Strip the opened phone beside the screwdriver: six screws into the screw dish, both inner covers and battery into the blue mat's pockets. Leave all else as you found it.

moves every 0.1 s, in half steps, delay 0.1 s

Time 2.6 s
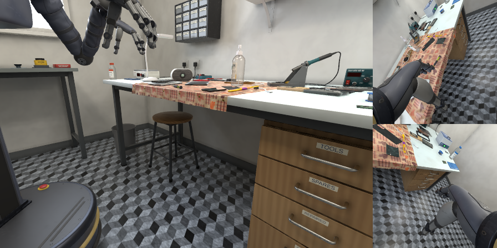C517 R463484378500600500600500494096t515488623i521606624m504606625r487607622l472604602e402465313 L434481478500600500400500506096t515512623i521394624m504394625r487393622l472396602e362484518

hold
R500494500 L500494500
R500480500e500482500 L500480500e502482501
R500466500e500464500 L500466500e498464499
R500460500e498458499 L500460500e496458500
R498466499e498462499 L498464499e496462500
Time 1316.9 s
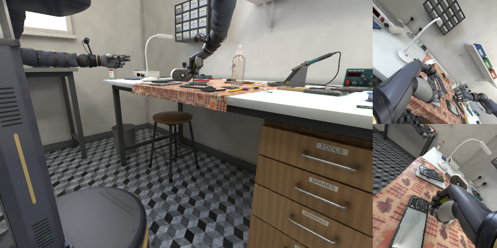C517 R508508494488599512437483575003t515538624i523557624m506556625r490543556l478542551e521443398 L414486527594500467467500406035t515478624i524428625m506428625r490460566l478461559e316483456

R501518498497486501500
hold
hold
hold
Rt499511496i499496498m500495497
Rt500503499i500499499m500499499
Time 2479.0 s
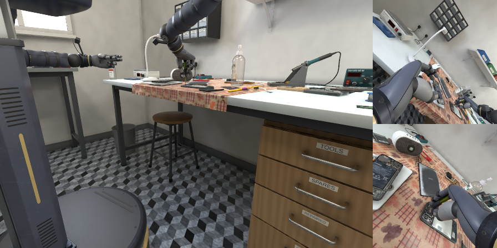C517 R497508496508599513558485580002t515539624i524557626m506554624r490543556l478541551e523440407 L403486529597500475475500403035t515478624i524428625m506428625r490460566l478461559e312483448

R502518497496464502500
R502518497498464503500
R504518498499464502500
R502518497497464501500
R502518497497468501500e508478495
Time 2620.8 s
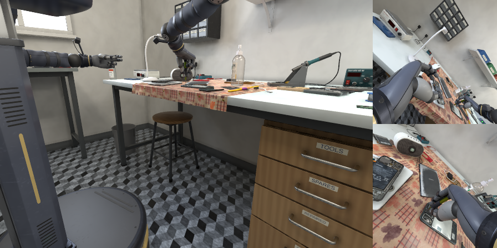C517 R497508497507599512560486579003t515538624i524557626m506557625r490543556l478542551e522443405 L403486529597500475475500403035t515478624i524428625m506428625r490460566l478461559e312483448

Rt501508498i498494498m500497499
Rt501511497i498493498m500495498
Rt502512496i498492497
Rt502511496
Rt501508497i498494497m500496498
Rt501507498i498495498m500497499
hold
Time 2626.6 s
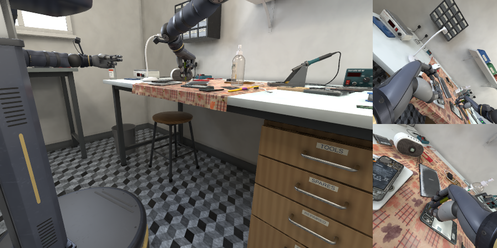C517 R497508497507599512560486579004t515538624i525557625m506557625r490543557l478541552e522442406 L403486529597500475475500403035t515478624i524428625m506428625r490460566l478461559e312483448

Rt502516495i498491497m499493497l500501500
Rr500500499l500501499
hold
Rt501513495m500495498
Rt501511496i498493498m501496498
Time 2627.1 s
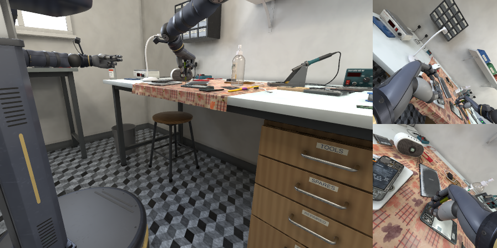C517 R497508497507599512560486579002t515539624i525557625m505556625r490543556l478542551e522442406 L403486529597500475475500403035t515478624i524428625m506428625r490460566l478461559e312483448

R501506498t501509497i498494498m501497499
Rt501508497i498495498
Rt501507498m500497499
Rt501506498i498495498
Rt501507498
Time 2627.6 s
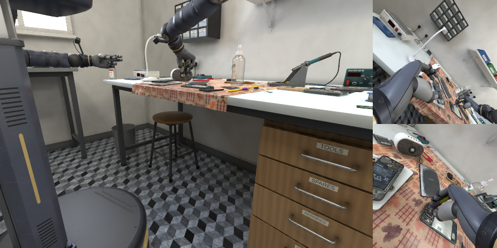C517 R497508497507599512560486579003t515539624i524557625m506557625r490543556l478542551e522443405 L403486529597500475475500403035t515478624i524428625m506428625r490460566l478461559e312483448

Rt501508497i498494498m500496498
Rt501509497
Rt500504499i499497499m500498499
Rt500500501i501500500m500500501
Rt500498500i500501500m500502500
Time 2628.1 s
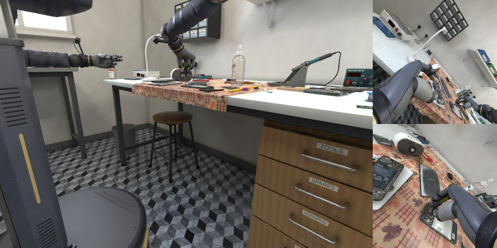C517 R497508497507599512560486579004t515538624i524558625m506557625r490543556l478542551e522443405 L403486529597500475475500403035t515478624i524428625m506428625r490460566l478461559e312483448

Rt500497500i500503500m500503500
Rt500496500i499504500m500505500
Rt500492500i500508500m500508500r500499502l500499501
Rt500493500m500507500r500499504l500500503
Ri500503500m500504500l500499504
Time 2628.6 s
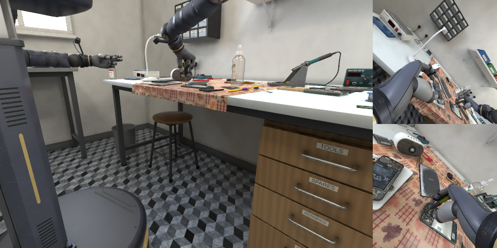C517 R497508497507599512560486579017t515532625i524565626m506564625r490542557l478541552e522443405 L403486529597500475475500403035t515478624i524428625m506428625r490460566l478461559e312483448

Rr500499506l501497504
Rt500499500l501498505
R500506500500510500500r500499505
R500510500498528499500r500500502
R500510500498548499500r500500502l500500502
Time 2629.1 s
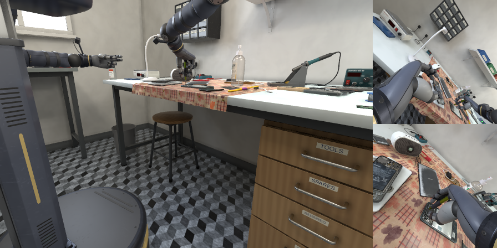C517 R497508497508599512564486575023t515528625i524566625m506566625r490540565l479539558e522443406 L403486529597500475475500403035t515478624i524428625m506428625r490460566l478461559e312483448

R499510502500566500500e460534558
R498510503500578500500
R497510505497580501500
R498510503497572501500
R499510502498558499500
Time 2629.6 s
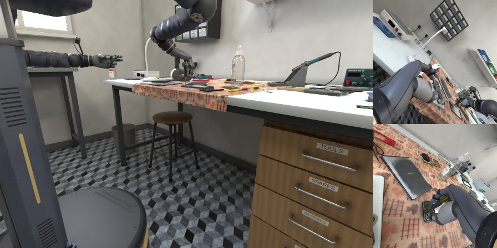C517 R497508497513599505597486521023t515528625i524566625m506566625r490541566l478539560e511452421 L403486529597500476476500403035t515478624i524428625m506428625r490460566l478461559e312483448

R499510502498538499500e469510533
R498510499497516501500
hold
hold
hold
hold
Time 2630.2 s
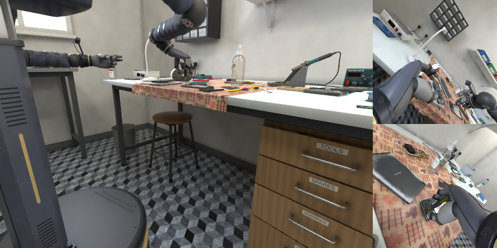C517 R497508497514599501599486498023t515528625i524566625m506566625r490541566l478539560e504455428 L403486529597500475475500403035t515478624i524428625m506428625r490460566l478461559e312483448

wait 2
R502510501
Rt500505500i500495500m500496500
Rt500506500m500495500
R500510500i500494500m500495500
Rt500505500i500494500m500495500
Rt500505500i500495500m500495500
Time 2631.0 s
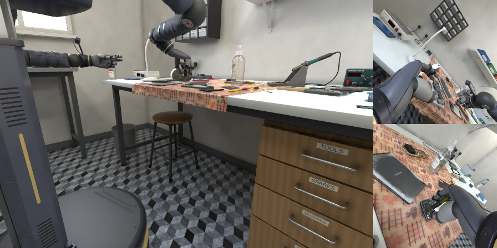C517 R497508498514599501599486499013t515533625i524561626m506562625r490541566l478539560e504455428 L403486529597500475475500403035t515478624i524428625m506428625r490460566l478461559e312483448

Rt500501500i499498500m500499500
Rt501505498i499497499m500498499r500500499l501500499
Rt501512495i498494497m500496497r500500497l501500497
Rt502517493i498491496m500493496
R499512497r500500497l501500497
R500516496t502516494i498491497m500493497r500500497l501500497
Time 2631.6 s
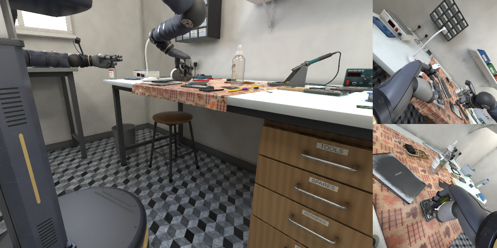C517 R497508498514599501599486499004t515538624i524558625m506557624r490540564l479539557e504455428 L403486529597500475475500403035t515478624i524428625m506428625r490460566l478461559e312483448

R503516495500496500500
R503516495499492502500r500500497l500500498
R500516496499486502500t501516494r500500497l500500498
R500516496497482501500
R503516495497478501500r500501497l500501498
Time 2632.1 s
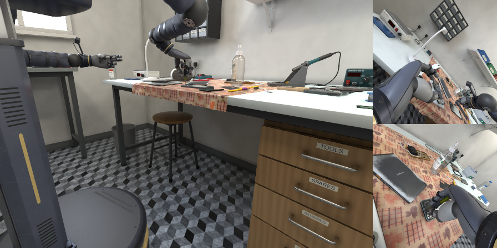C517 R497508498514599503599485504004t515538624i523557625m506557624r491540560l479539554e506454426 L403486529597500475475500403035t515478624i524428625m506428625r490460566l478461559e312483448

R503516495497476501500
R502516494497472501500
R502516494497468501500r499501499l500501499
R504516493497466501500
R504516493496464502500e528482468
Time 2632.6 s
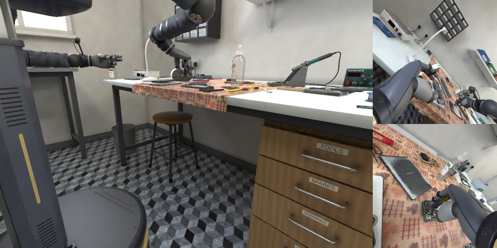C517 R497508497514599506595485528004t515538624i523558625m507557624r490541557l479540552e511452421 L403486529597500475475500403035t515478624i524428625m506428625r490460566l478461559e312483448

R503516495496464502500i499490496r500502499l500501500
R503516495497464501500
R504516493497462501500
R503516495499462502500
R503516495499464502500
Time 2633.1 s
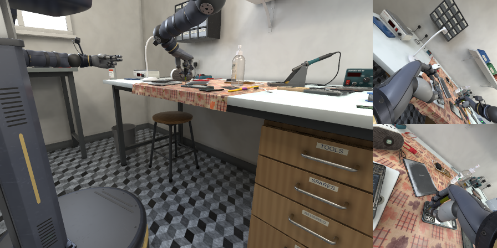C517 R497508497511599510579485559003t515538624i525557625m507556624r490543556l478542551e518447412 L403486529597500475475500403035t515478624i524428625m506428625r490460566l478461559e312483448

R503516495497464501500e519480470
R505516496497462501500
R505516496497464501500
R503516495497464501500
R505516496497462501500
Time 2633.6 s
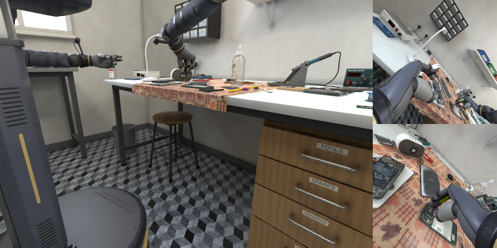C517 R497508497507599513555485582003t515538624i525557625m507556624r490543556l478542551e523442404 L403486529597500475475500403035t515478624i524428625m506428625r490460566l478461559e312483448

R505516496497462501500
R505516496497464501500
R505516496499466502500e509478489
R505516496497468501500
R504516498497470501500
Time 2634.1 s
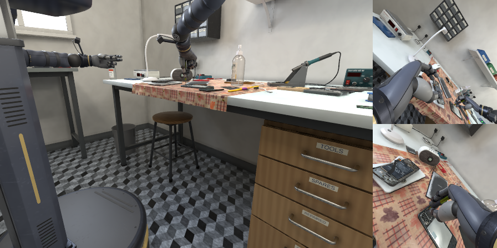C517 R497508496502599515524485596003t515539623i525556625m507556624r490543556l478542551e526436399 L403486529597500475475500403035t515478624i524428625m506428625r490460566l478461559e312483448

R504516498497474501500
R505516496497478501500
R504516498497480501500
R504516498497484501500
R502516497498488499500
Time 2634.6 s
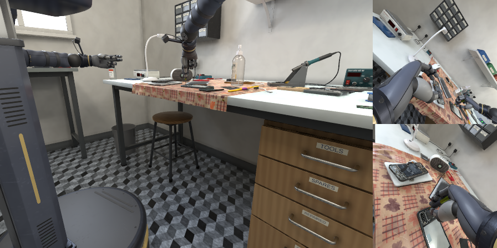C517 R498508496499599515500485599003t515539623i525556625m507556624r490543556l478542551e528430399 L403486529597500475475500403035t515478624i524428625m506428625r490460566l478461559e312483448

R502516497
hold
R504516498497500501500
hold
hold
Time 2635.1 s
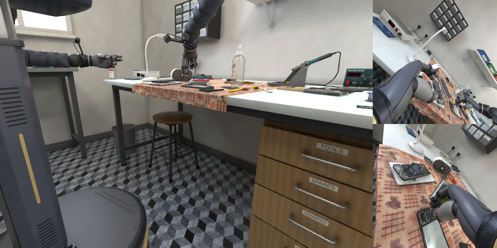C517 R498508496498599515495485599003t515539623i525556625m507556624r490543556l478542551e528428399 L403486529597500475475500403035t515478624i524428625m506428625r490460566l478461559e312483448

R502516497t502512496i498494498m499496498
Rt500504499i499498500m500499500
Rt500499500i500501500m500501500
Rt500498500i500502500m501502500
Rt500497500i500503500m500503500
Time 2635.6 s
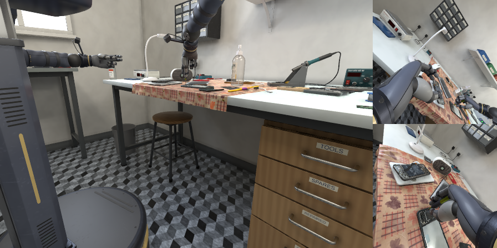C517 R498508496498599515495485599005t515537624i525558626m506557624r490543556l478542551e528428399 L403486529597500475475500403035t515478624i524428625m506428625r490460566l478461559e312483448

Rt500496500i500504500m500504500
Rt500493500i500507499m500508500r500498504l501498502
Ri499505500m500507501r500499503l500499503
Rt500495500m500504501r500498507l501498506
Rr500499504
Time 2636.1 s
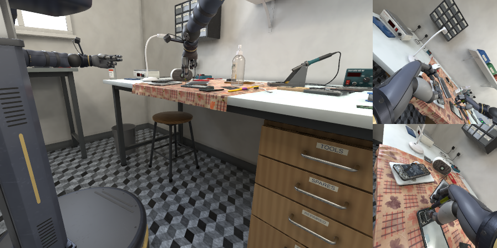C517 R498508496498599515495485599021t515530624i525565625m506566625r490542559l478540553e528428399 L403486529597500475475500403035t515478624i524428625m506428625r490460566l478461559e312483448

Rl500500503
R501514498t500499501r500500502l500500502
R501512498497504501500l500500502
R500512500497520501500r500500502
R498510499498538499500r500500502
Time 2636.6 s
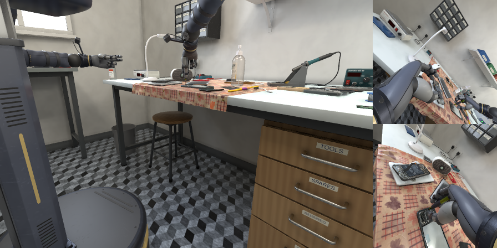C517 R498508496498599515498485599023t514528625i524566626m506566625r490541564l478539559e528428399 L403486529597500475475500403035t515478624i524428625m506428625r490460566l478461559e312483448

R497510498498560499500e485552505
R496510500500578500500r500499501e477556525
R496510502500584500500e469558544
R496510502498586499500e463554562
R496510502498586499500e455550571
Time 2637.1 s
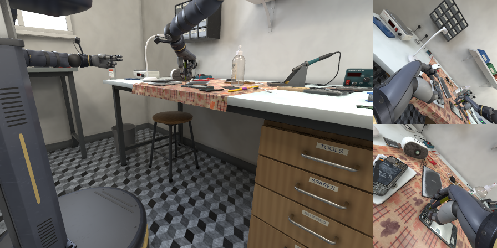C517 R497508497507599513558486580023t514528625i524566626m506566625r490540566l479539559e523441403 L403486529597500475475500403035t515478624i524428625m506428625r490460566l478461559e312483448

R496510502498586499500e448546574
R498510503498586499500e441544574
R498510503498582499500e438540570
R496510502497568501500e446530558
R496510502497552501500e457520541
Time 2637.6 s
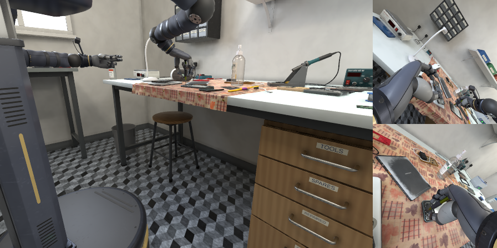C517 R497508497514599504598485516023t514528625i524566626m506566625r490540566l479539559e510453422 L403486529597500476476500403035t515478624i524428625m506428625r490460566l478461559e312483448

R500510500498530499500
hold
hold
R500510500499500502500
hold
hold
